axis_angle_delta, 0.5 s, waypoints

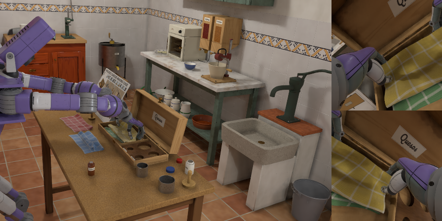R 704 -95 37, 0 0 -100, 100 0 0, 23, tips 15 28 124, 21 66 125, 4 66 125, -12 66 122. L 704 99 37, 0 0 -100, -100 0 0, 23, tips 15 -28 124, 21 -66 125, 4 -66 125, -12 -66 122. Base. Camera -56 -1684 877, 48 80 -35, 87 -49 8

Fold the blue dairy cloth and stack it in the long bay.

right position: -1.7 -0.1 6.3; rotation: 0.81 0.18 0.56 0.1; gripper: 2.3; thumb: 0.0 -0.1 0.0; index: 0.0 0.0 0.0; middle: 0.0 0.1 0.0; ring: 0.0 0.0 0.0
left position: -1.8 -0.1 6.3; gripper: 2.3; thumb: 0.0 0.1 0.0; index: 0.0 0.0 0.0; middle: 0.0 -0.1 0.0; ring: 0.0 0.0 0.0
base: 0.0 0.0 0.0
